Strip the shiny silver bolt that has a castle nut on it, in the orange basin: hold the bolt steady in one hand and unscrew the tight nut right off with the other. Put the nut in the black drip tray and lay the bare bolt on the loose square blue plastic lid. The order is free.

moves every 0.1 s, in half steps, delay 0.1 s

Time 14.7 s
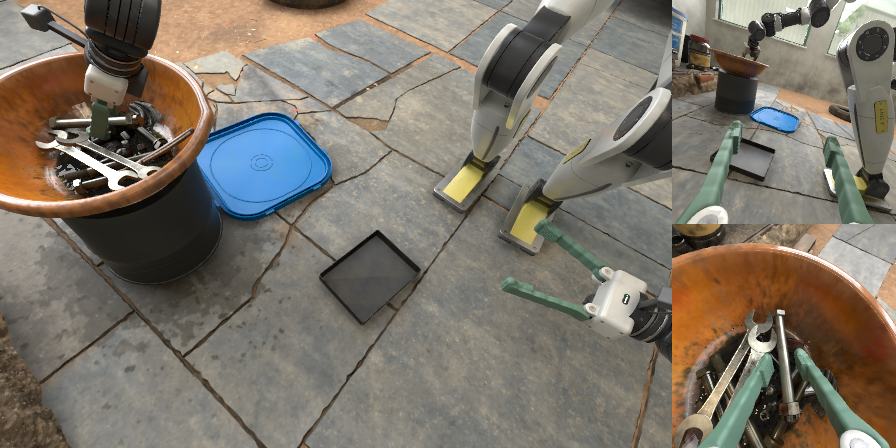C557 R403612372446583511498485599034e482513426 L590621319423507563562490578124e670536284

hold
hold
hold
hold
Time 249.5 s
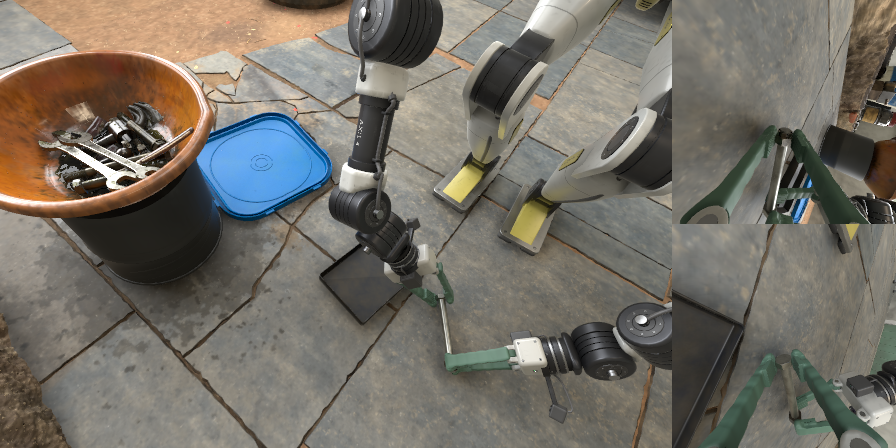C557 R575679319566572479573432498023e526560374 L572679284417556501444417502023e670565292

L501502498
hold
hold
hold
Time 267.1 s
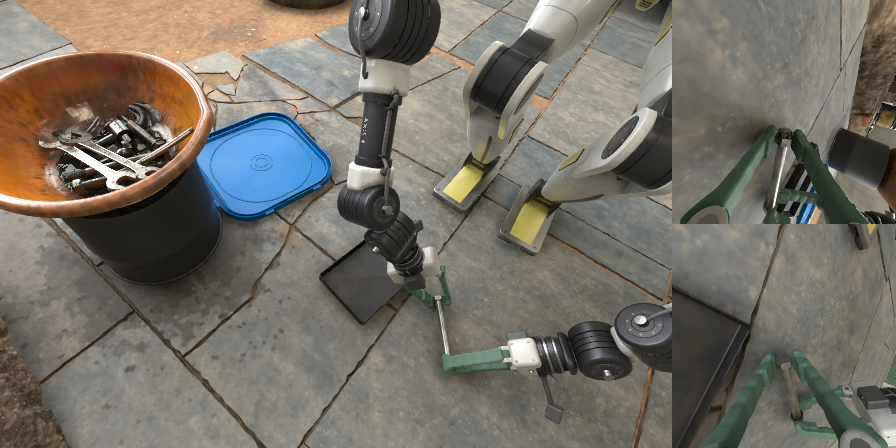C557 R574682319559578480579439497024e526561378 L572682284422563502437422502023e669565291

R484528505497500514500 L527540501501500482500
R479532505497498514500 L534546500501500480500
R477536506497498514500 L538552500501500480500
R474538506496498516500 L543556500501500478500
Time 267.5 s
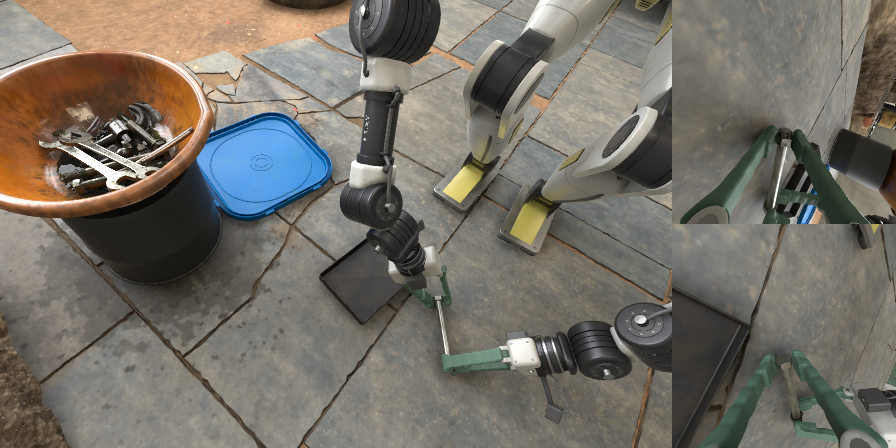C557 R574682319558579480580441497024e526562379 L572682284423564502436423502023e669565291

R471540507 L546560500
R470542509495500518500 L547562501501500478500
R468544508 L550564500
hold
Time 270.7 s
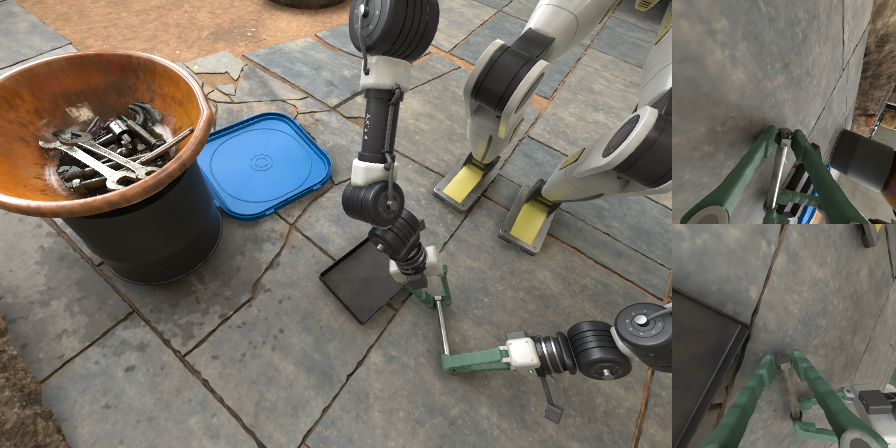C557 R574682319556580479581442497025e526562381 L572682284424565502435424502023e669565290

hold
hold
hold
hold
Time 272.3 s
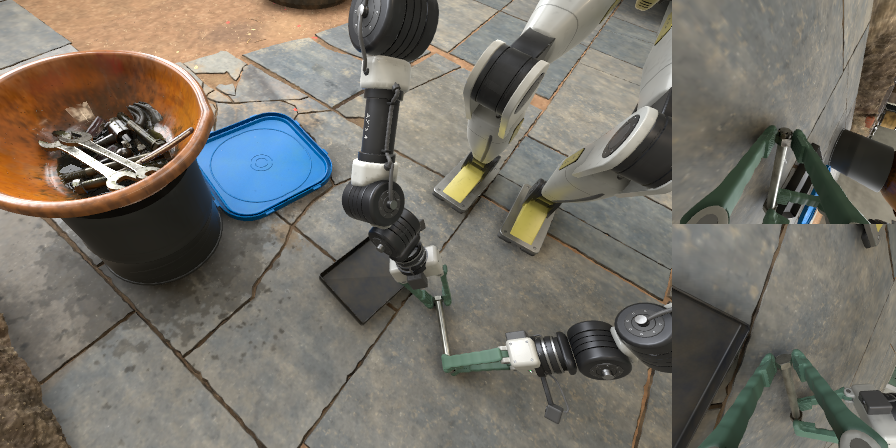C557 R574682319556580479582442497025e526562381 L572682284424565502435424502023e669565290

R468544508499498520500 L551560502499500468500
R468544508498498521500 L551560502500500466500
hold
hold
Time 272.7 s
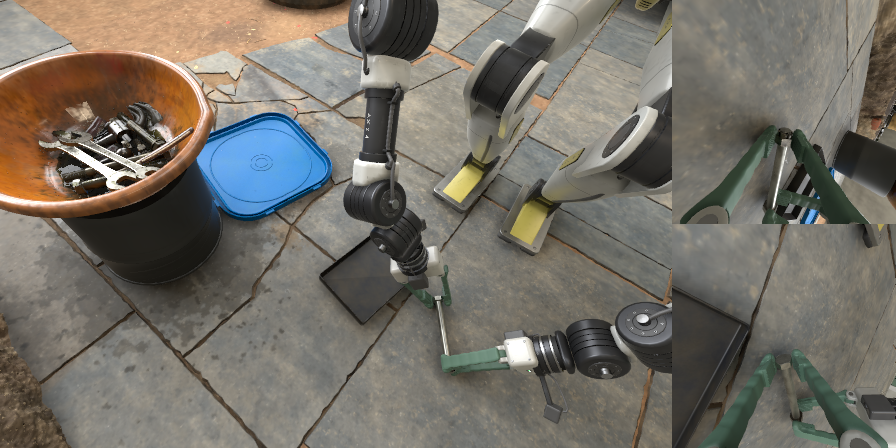C557 R574682319555581480582444497025e526562382 L572682284428569502431428502023e669564289

hold
hold
hold
hold
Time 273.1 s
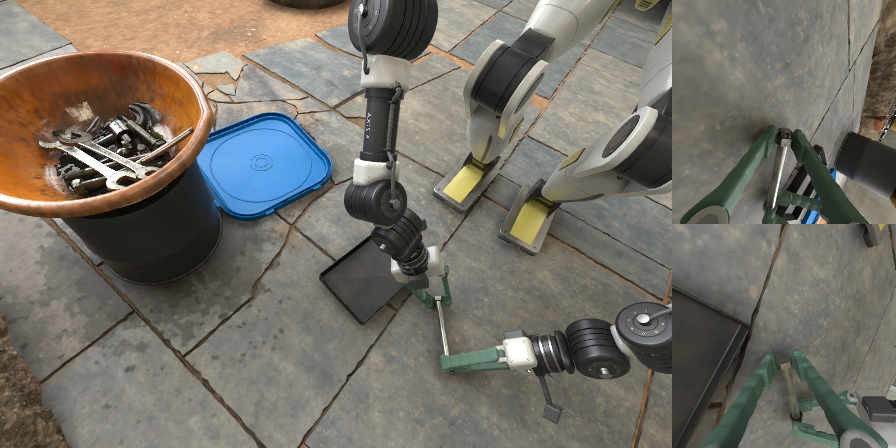C557 R574682319555581480583444497025e526562382 L572682284428569502431428502023e669564289

hold
hold
hold
hold
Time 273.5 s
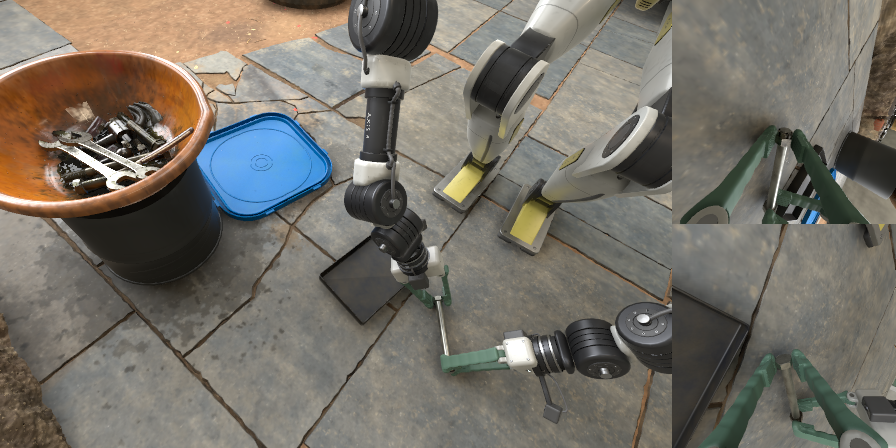C557 R574682319555581480583444497025e526562382 L572682284428569502431428502023e669564289

hold
hold
hold
hold
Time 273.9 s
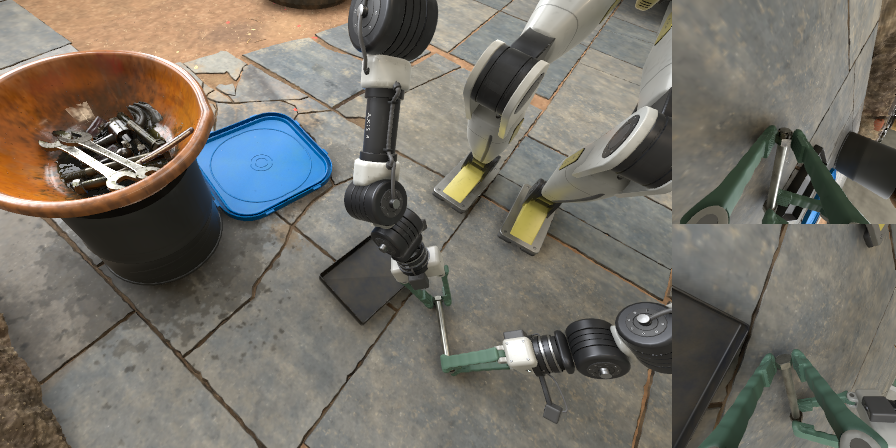C557 R574682319555581480583444497025e526562382 L572682284428569502431428502023e669564289

hold
hold
hold
hold
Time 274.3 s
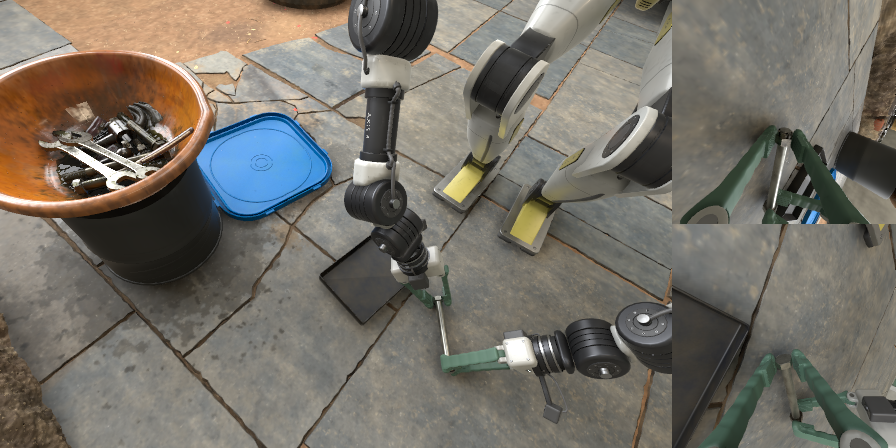C557 R574682319555581480583444497025e526562382 L572682284428569502431428502023e669564289

hold
hold
hold
hold
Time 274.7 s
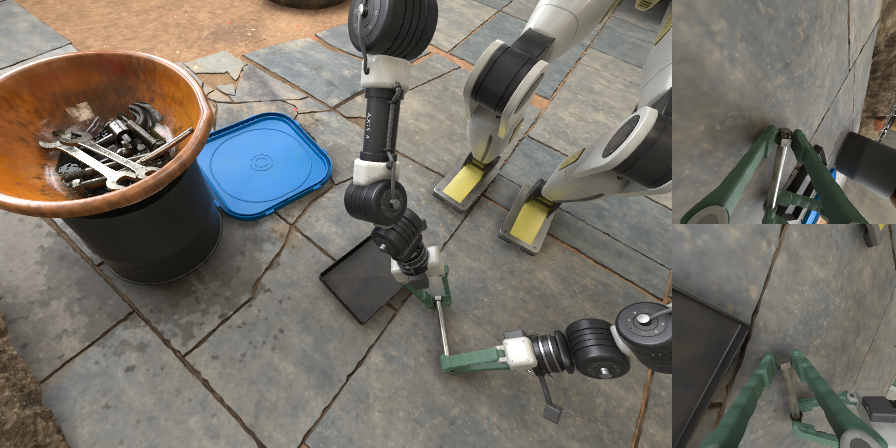C557 R574682319555581480583444497025e526562382 L572682284428569502431428502023e669564289

hold
hold
hold
hold
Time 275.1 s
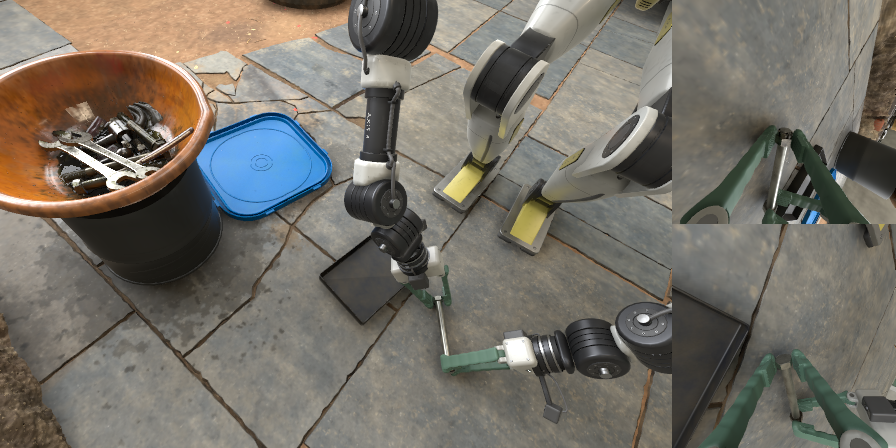C557 R574682319555581480583444497025e526562382 L572682284428569502431428502023e669564289

hold
hold
hold
hold
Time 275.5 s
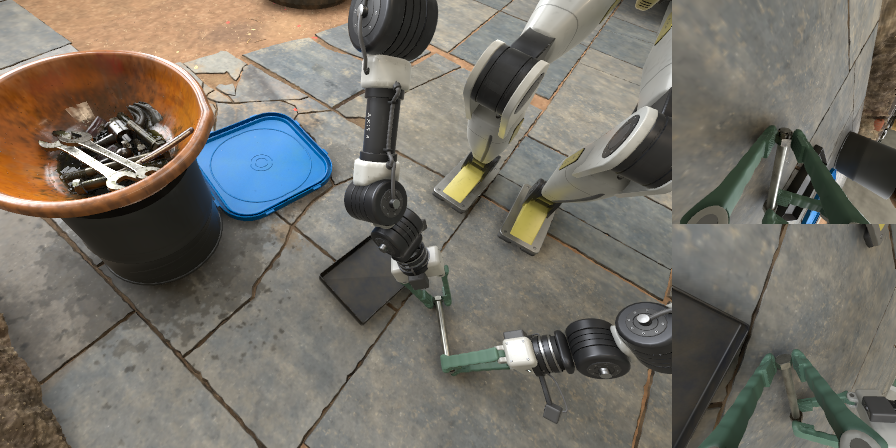C557 R574682319555581480583444497025e526562382 L572682284428569502431428502023e669564289

hold
hold
hold
hold
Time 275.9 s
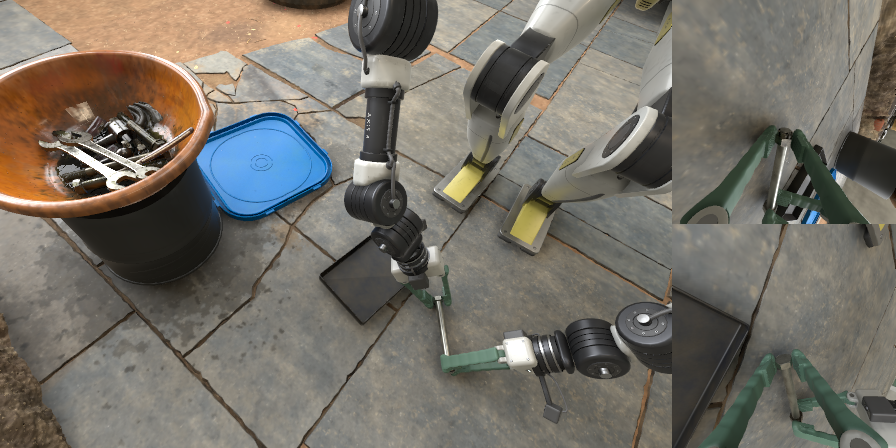C557 R574682319555581480583444497025e526562382 L572682284428569502431428502023e669564289

hold
hold
hold
hold
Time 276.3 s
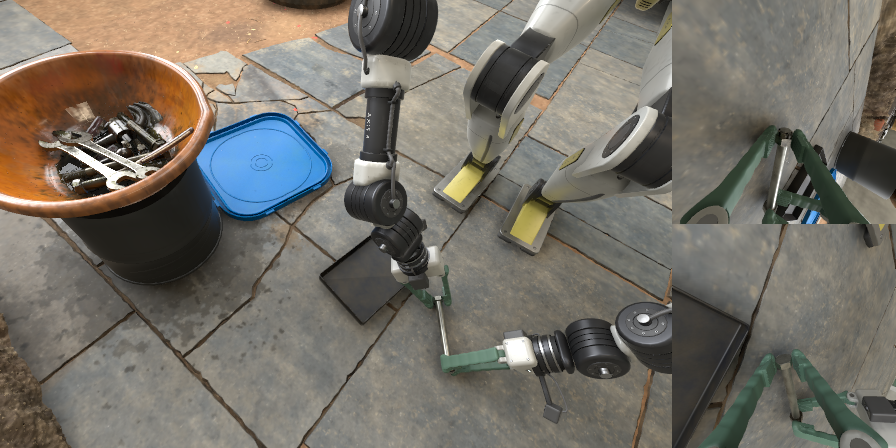C557 R574682319555581480583444497025e526562382 L572682284428569502431428502023e669564289

hold
hold
hold
hold
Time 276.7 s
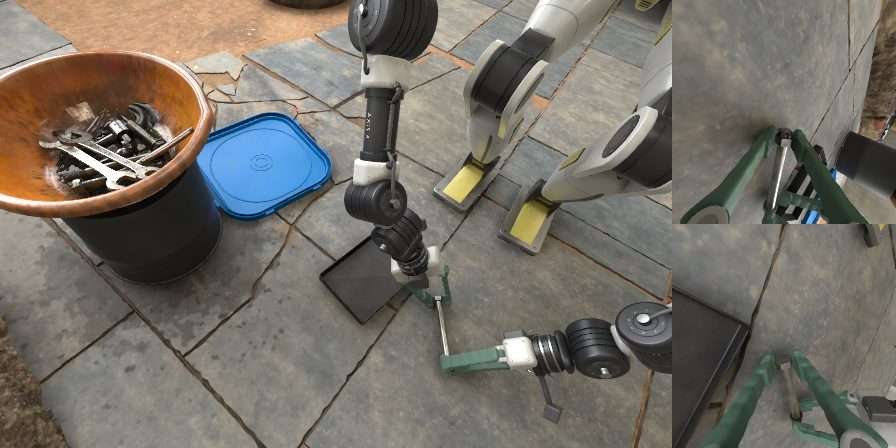C557 R574682319555581480583444497025e526562382 L572682284428569502431428502023e669564289

hold
R468544508497498519500 L553558503501500473500
R468544508496498520500 L553560503501500469500
L553560503500500466500
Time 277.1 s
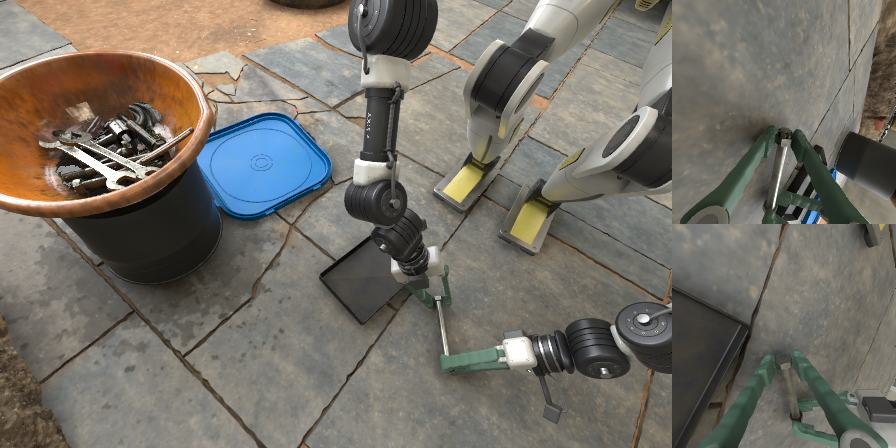C557 R574682319554582480583444497025e526563383 L572682284429570502430429502023e670564289

L553562503500498466500
R466544509495498518500 L553562503499498468500
L553562503501500469500
R466544509
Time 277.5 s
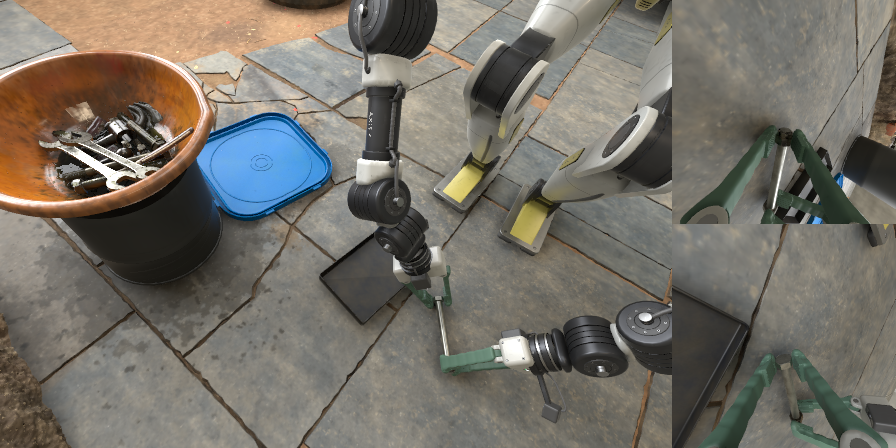C557 R575683319552583480585447497025e526563384 L572682284434575501425434502023e670564287

R466544509496498516500 L551560502499500477500
hold
hold
hold
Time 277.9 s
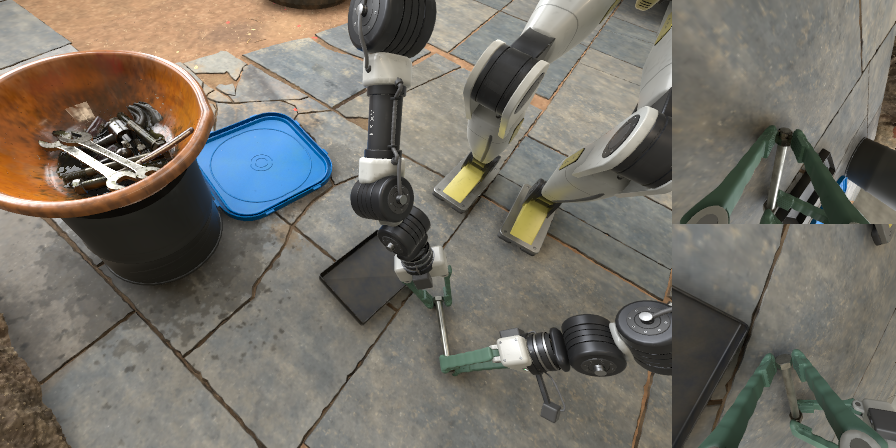C557 R575683319551584480585448497025e526563384 L572683284436577501423436501023e670564287

hold
hold
hold
hold
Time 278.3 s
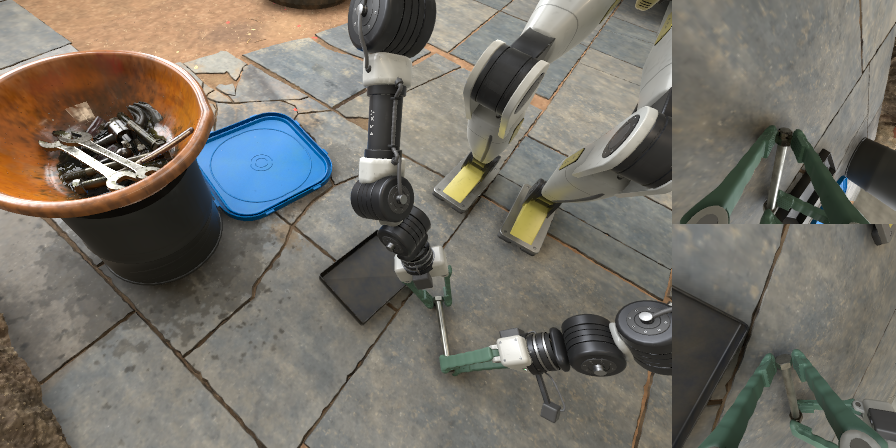C557 R575683319551584480585448497025e526563384 L572683284436577501423436501023e670564287

hold
hold
hold
hold
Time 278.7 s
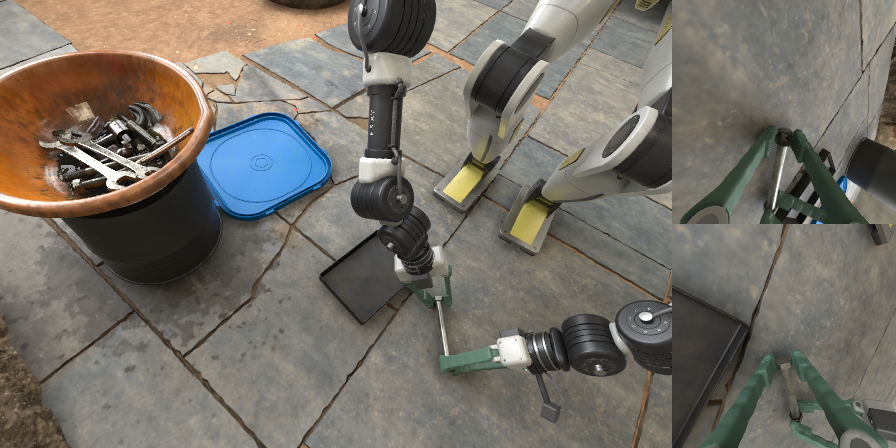C557 R575683319551584480585448497025e526563384 L572683284436577501423436501023e670564287

hold
hold
hold
hold
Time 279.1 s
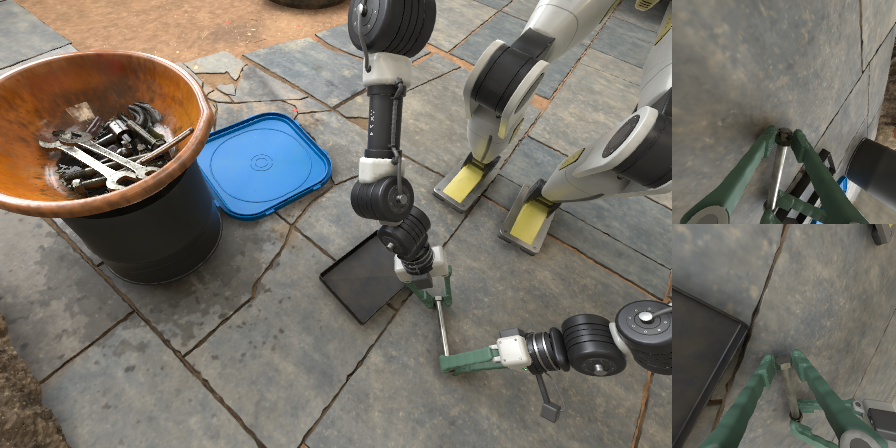C557 R575683319551584480585448497025e526563384 L572683284436577501423436502023e670564287

hold
hold
hold
hold
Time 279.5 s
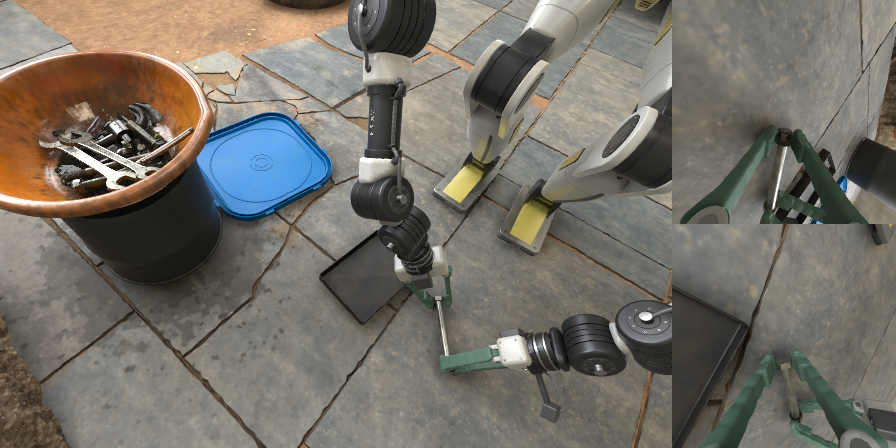C557 R575683319551584480585448497025e526563384 L572683284436577501423436502023e670564287

hold
hold
hold
hold
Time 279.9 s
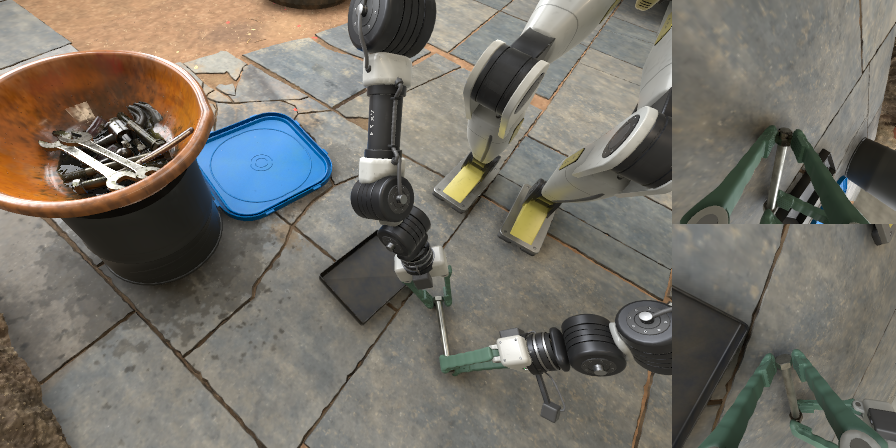C557 R575683319551584480585448497025e526563384 L572683284436577501423436502023e670564287

hold
hold
hold
hold
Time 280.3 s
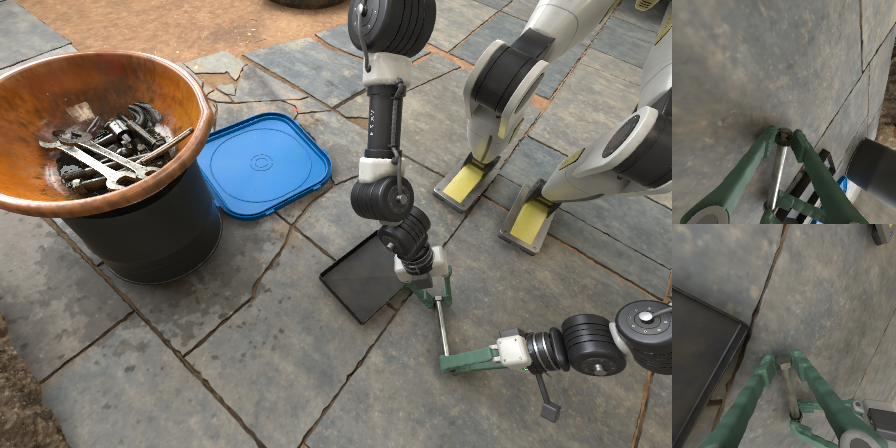C557 R575683319551584480585448497025e526563384 L572683284436577501423436502023e670564287

hold
hold
hold
hold
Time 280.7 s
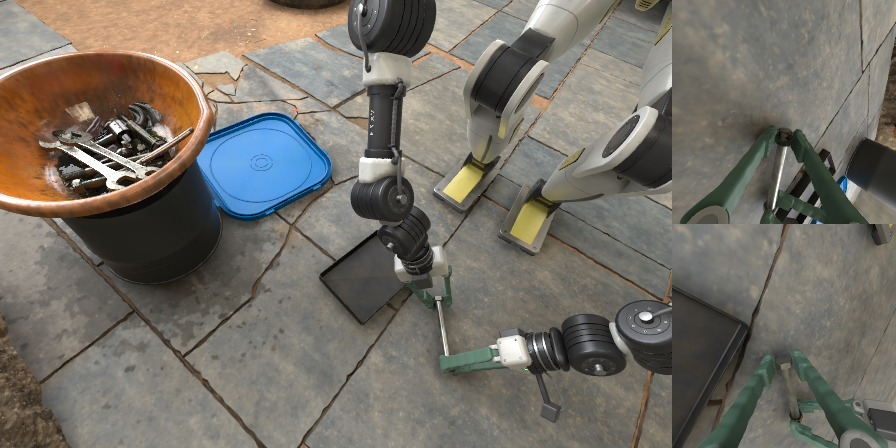C557 R575683319551584480585448497025e526563384 L572683284436577501423436502023e670564287

hold
hold
hold
hold
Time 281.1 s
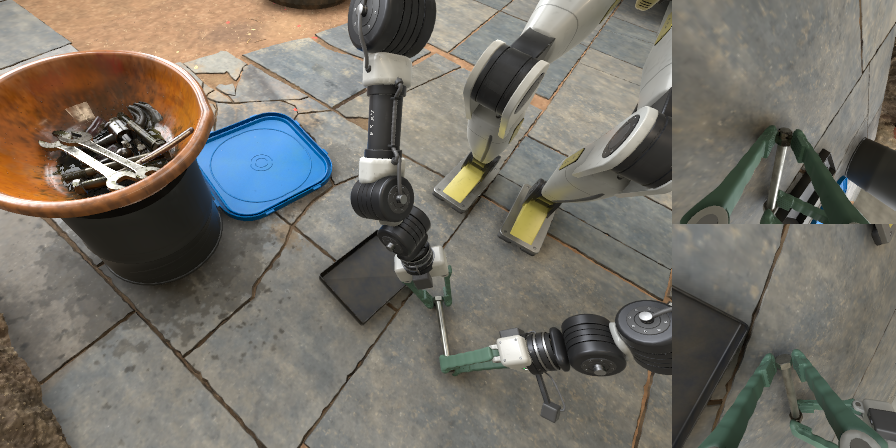C557 R575683319551584480585448497025e526563384 L572683284436577501423436502023e670564287

hold
hold
hold
hold
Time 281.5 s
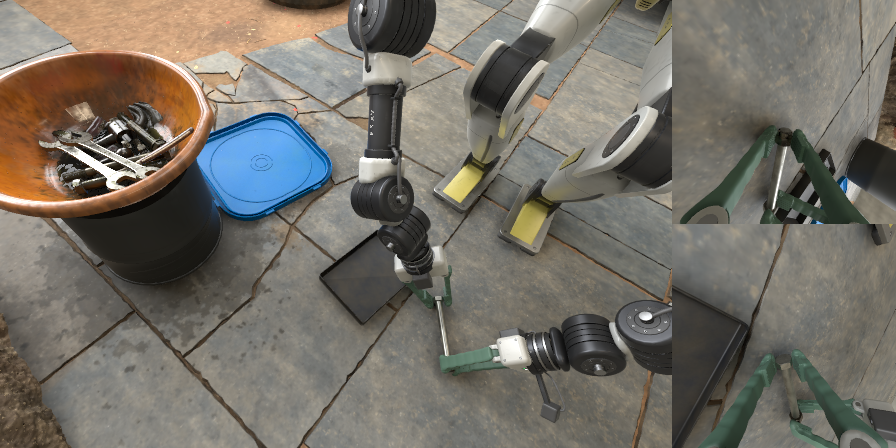C557 R575683319551584480585448497025e526563384 L572683284436577501423436502023e670564287

hold
hold
hold
hold
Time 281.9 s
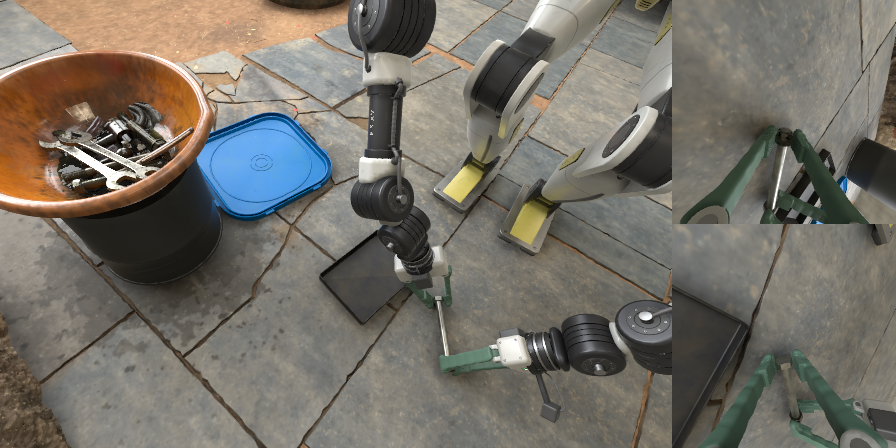C557 R575683319551584480585448497025e526563384 L572683284436577501423436502023e670564287

hold
hold
hold
hold
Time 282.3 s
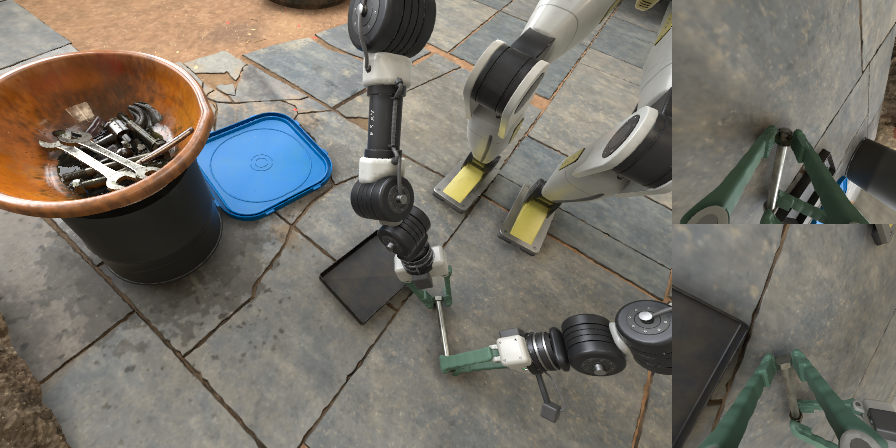C557 R575683319551584480585448497025e526563384 L572683284436577501423436502023e670564287

hold
hold
hold
hold
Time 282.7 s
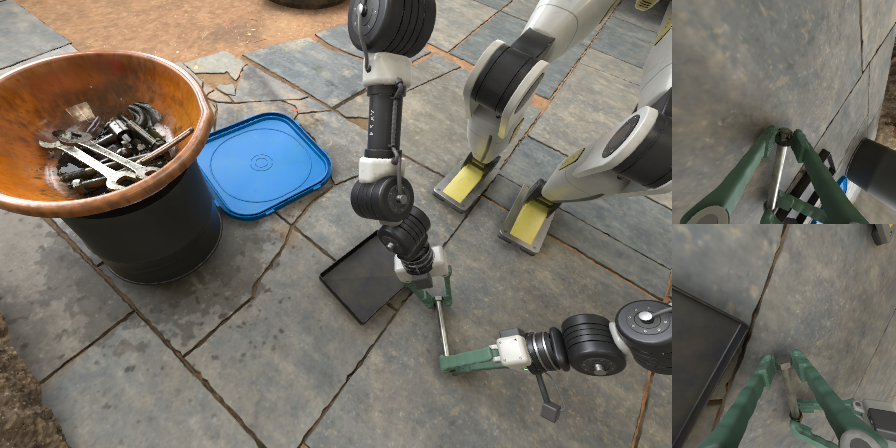C557 R575683319551584480585448497025e526563384 L572683284436577501423436502023e670564287

hold
hold
hold
hold
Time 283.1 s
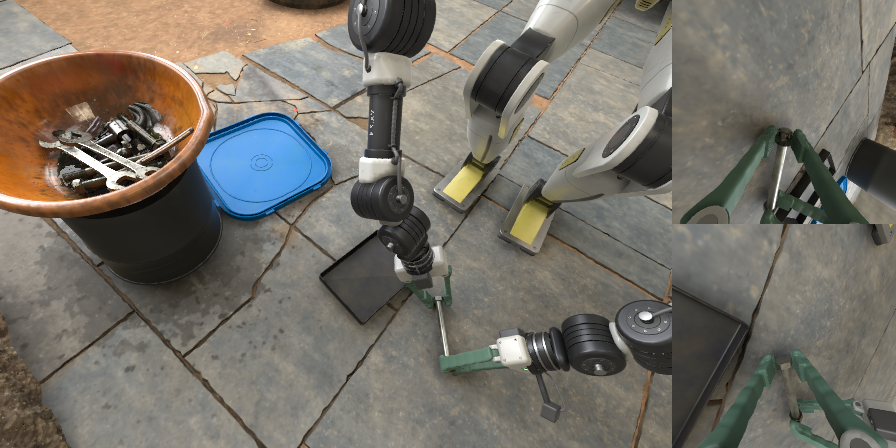C557 R575683319551584480585448497025e526563384 L572683284436577501423436502023e670564287

hold
hold
hold
hold
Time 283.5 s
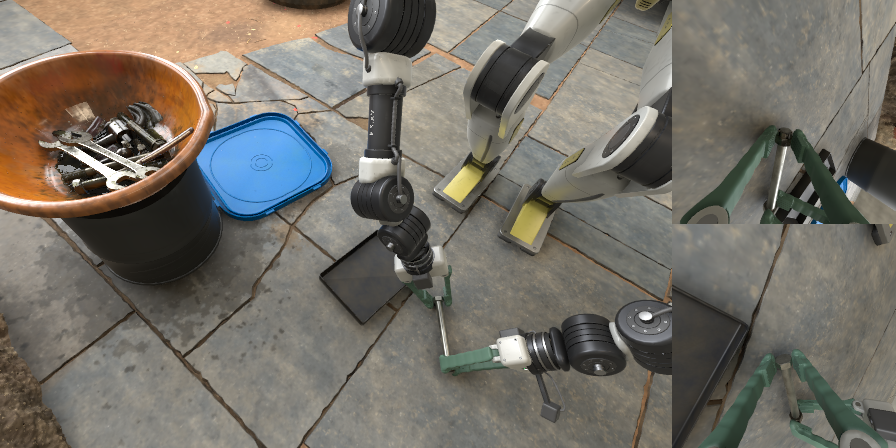C557 R575683319551584480585448497025e526563384 L572683284436577501423436502023e670564287

hold
hold
hold
hold
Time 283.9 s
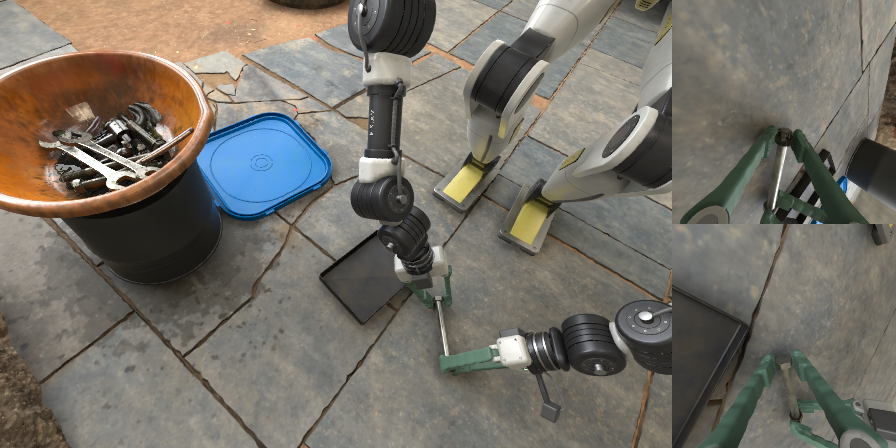C557 R575683319551584480585448497025e526563384 L572683284436577501423436502023e670564287

hold
hold
hold
hold
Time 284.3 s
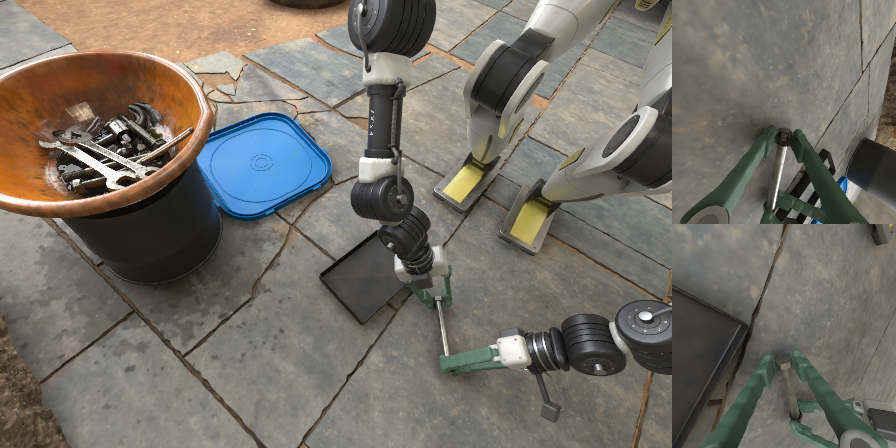C557 R575683319551584480585448497025e526563384 L572683284436577501423436502023e670564287

hold
hold
hold
hold
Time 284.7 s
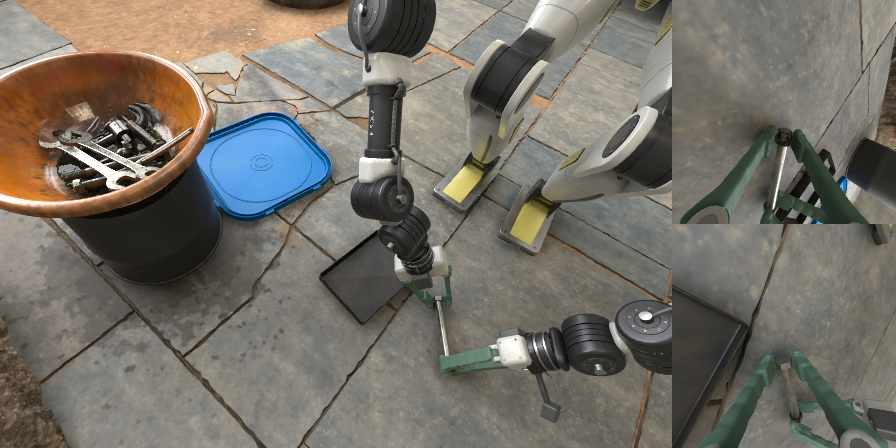C557 R575683319551584480585448497025e526563384 L572683284436577501423436502023e670564287

hold
hold
hold
hold
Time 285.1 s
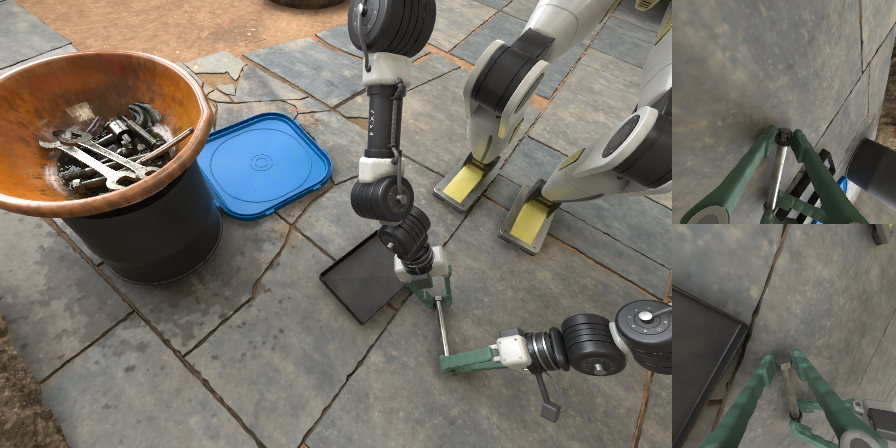C557 R575683319551584480585448497025e526563384 L572683284436577501423436502023e670564287

R466546509497498519500 L551560502501500473500
R466546509497498523500 L550560504500500466500
R464546508496498525500 L550560504501500464500
R466544509497498523500 L548558503500500466500
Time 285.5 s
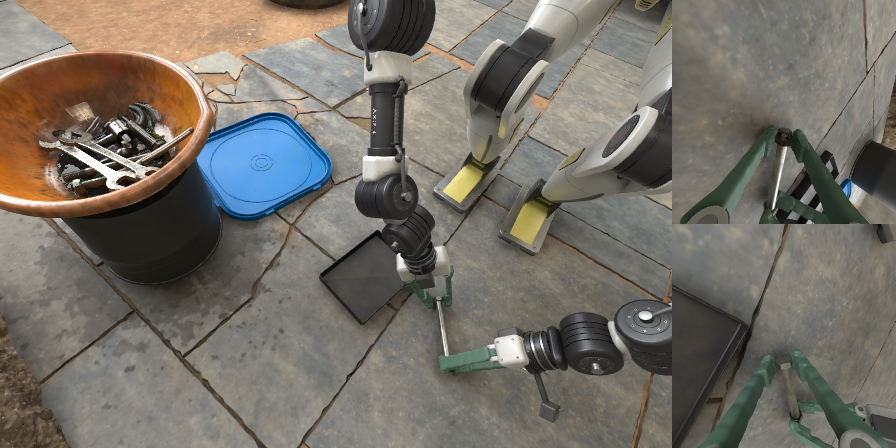C557 R574683319545587480588453497025e526564388 L572683283443582501418443501023e668563286

R467544510498500521500 L547558505500502470500
R467542510499500520500 L547556505501502473500
R467542510500498521500 L547554505500500475500
R467542510499498518500 L547554505500502475500
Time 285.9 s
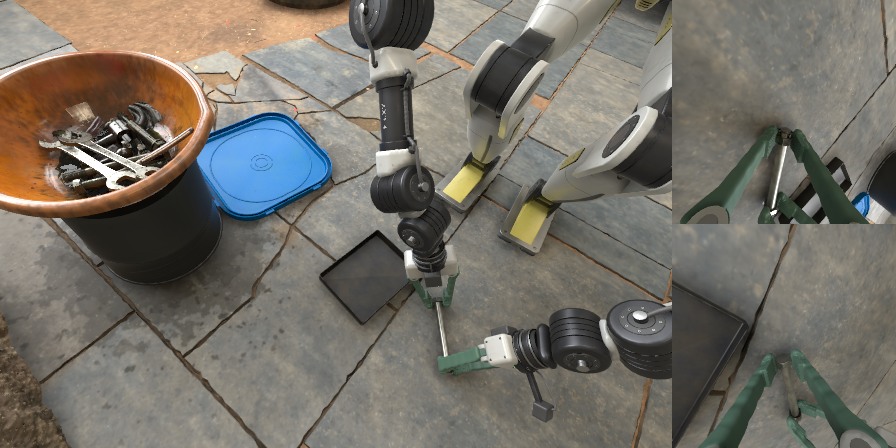C557 R574683318534592479593465498023e527565391 L573684283455589501411455501022e664563284

L547552505501502480500
hold
R469540511503500511500
hold
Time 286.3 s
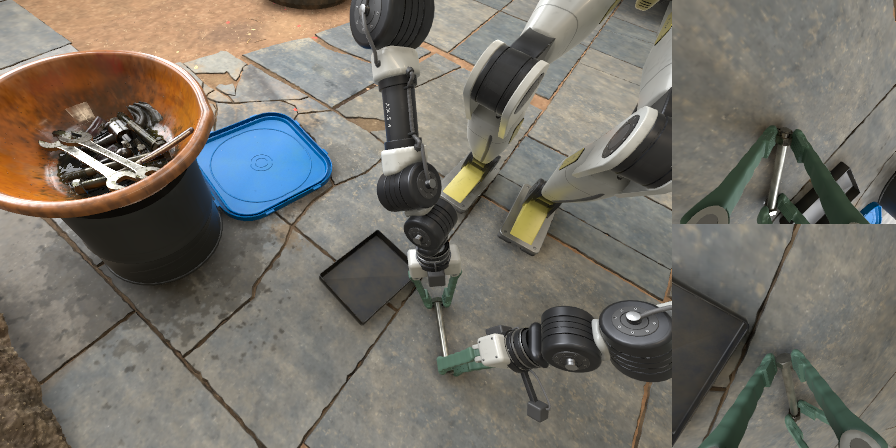C557 R574684318532592478594467499023e527565392 L573684283460592501408460501022e662563284

hold
hold
L545550506
hold
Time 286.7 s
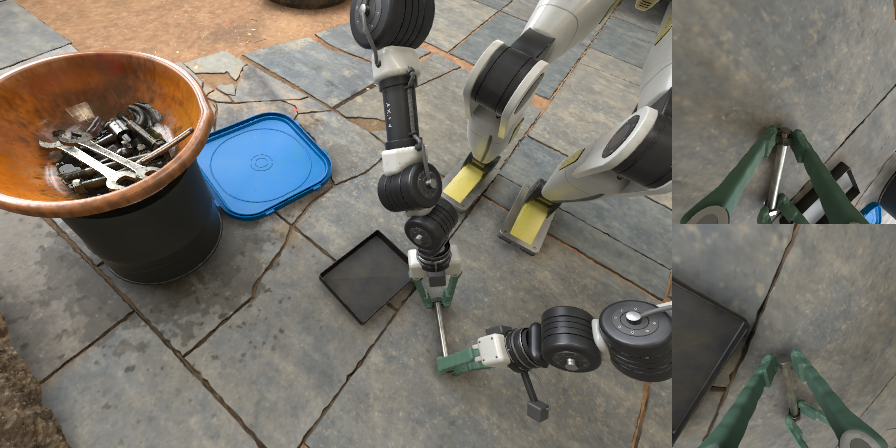C557 R574684318532592479594467499023e527565392 L573684283460592501408460501022e662563284

hold
hold
hold
hold
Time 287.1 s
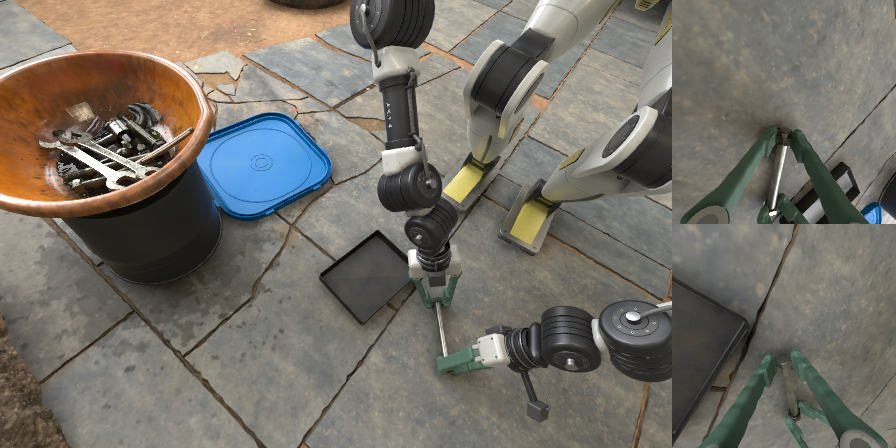C557 R574684318532592479594467499023e527565392 L573684283460592501408460501022e662563284

hold
hold
hold
hold
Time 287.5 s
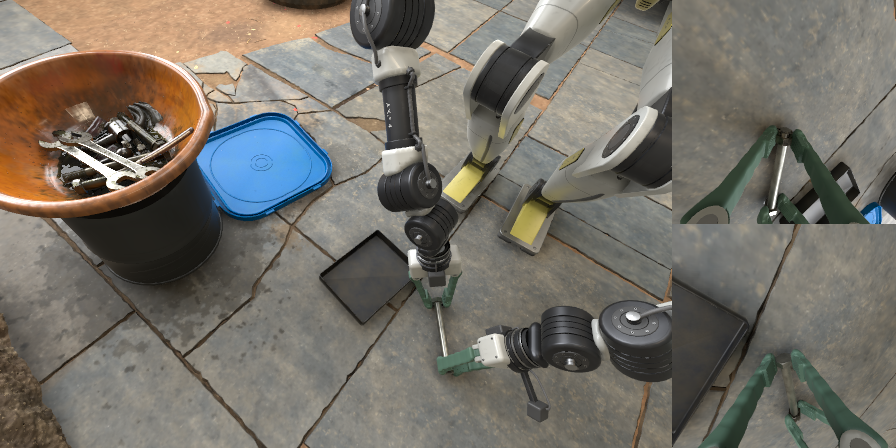C557 R574684318532592479594467499023e527565392 L573684283460592501408460501022e662563284

hold
hold
hold
hold
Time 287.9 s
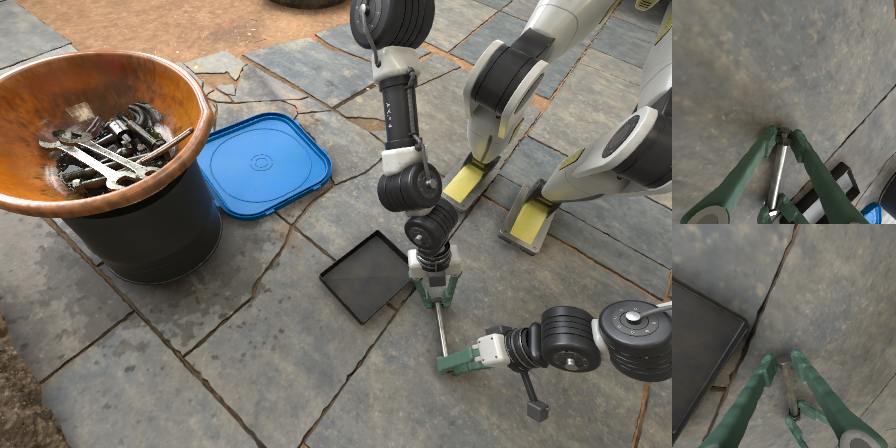C557 R574684318532592479594467499023e527565391 L573684283460592501408460501022e662563284

hold
hold
L545550506500502491500
hold
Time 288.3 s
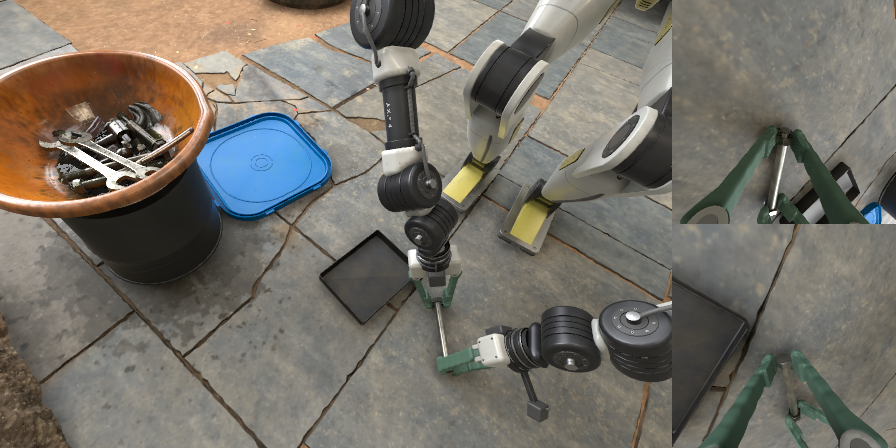C557 R574684318532592479594467499023e527565391 L573684283460592501408460501022e662563284

hold
hold
hold
hold
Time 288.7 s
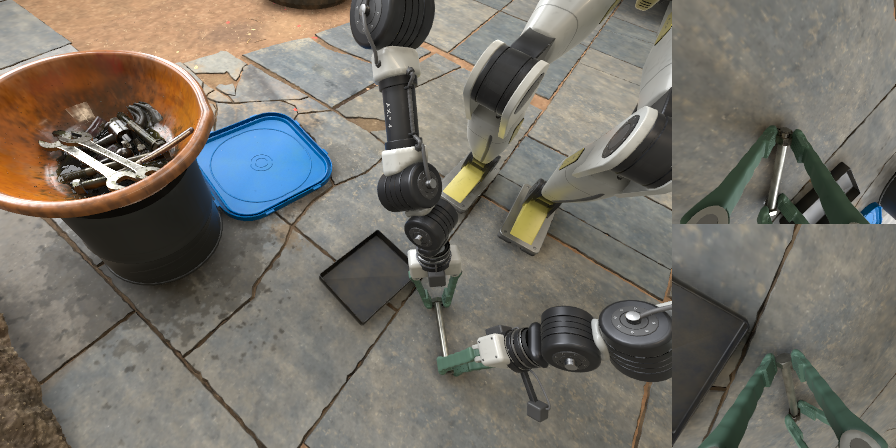C557 R574684318532592479594467499023e527565391 L573684283461592501408461501022e662563284

hold
hold
hold
hold
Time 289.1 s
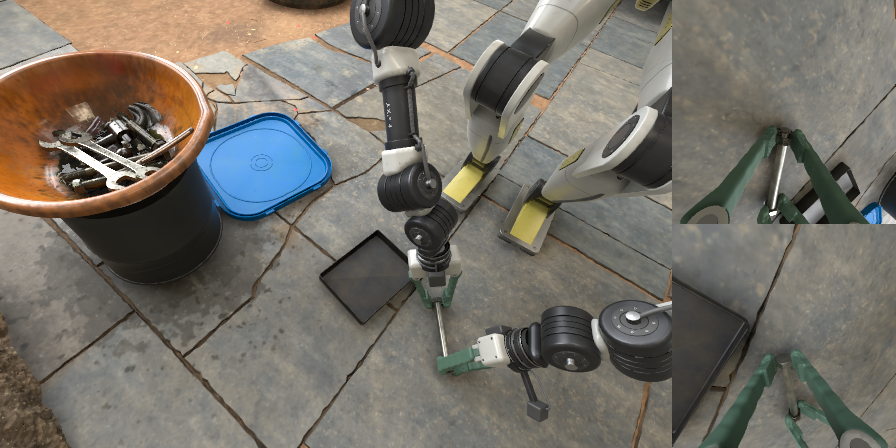C557 R574684318532592479594467499023e527565391 L573684283461592501408461501022e662563284

hold
hold
hold
hold
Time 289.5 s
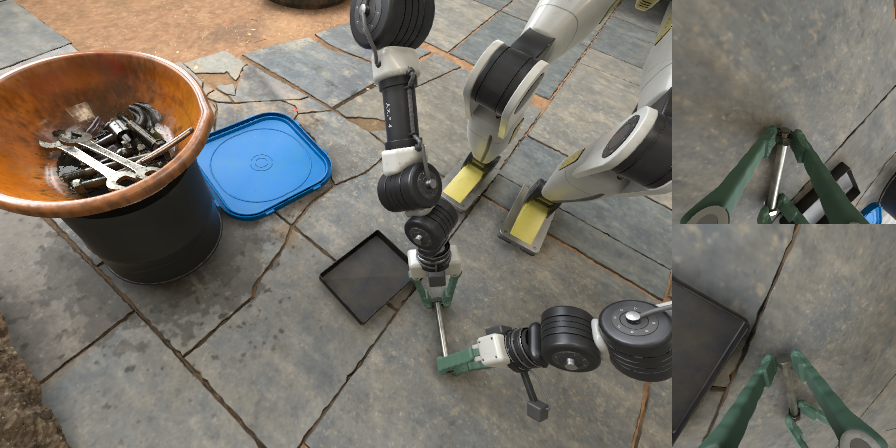C557 R574684318532592479594467499023e527565391 L573684283461592501408461501022e662563284

hold
hold
hold
hold
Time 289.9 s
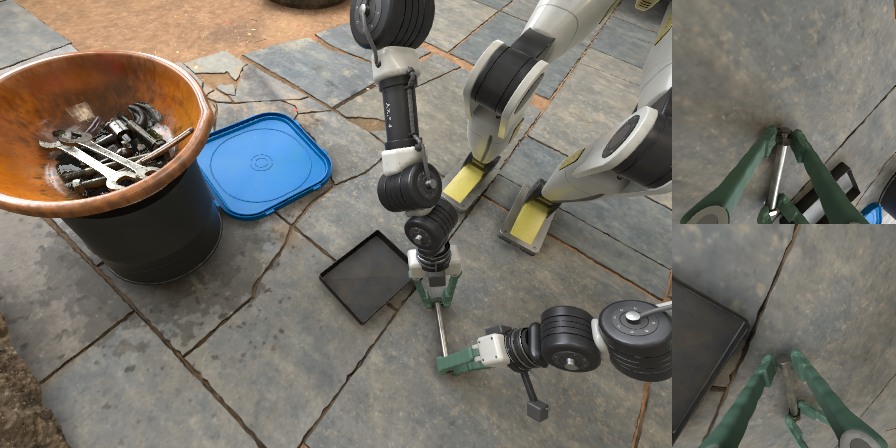C557 R574684318532592479594467499023e527565391 L573684283461592501408461501022e662563284

hold
hold
hold
hold
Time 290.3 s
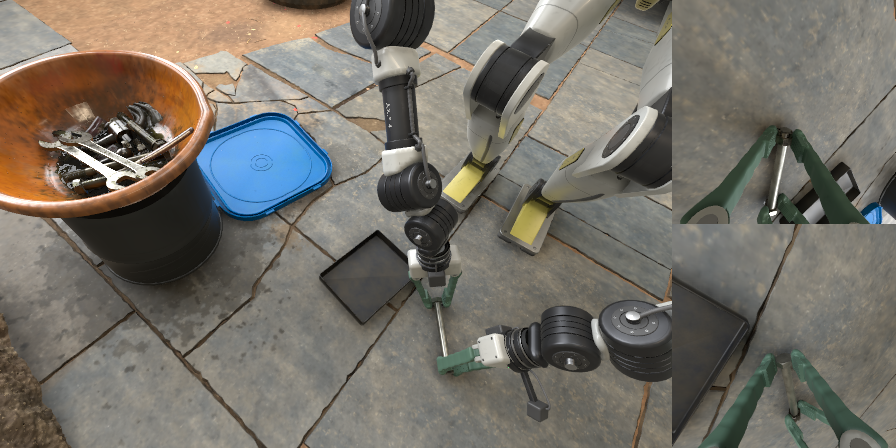C557 R574684318532592479594467499023e527565391 L573684283461592501408461501022e662563284

hold
hold
hold
hold
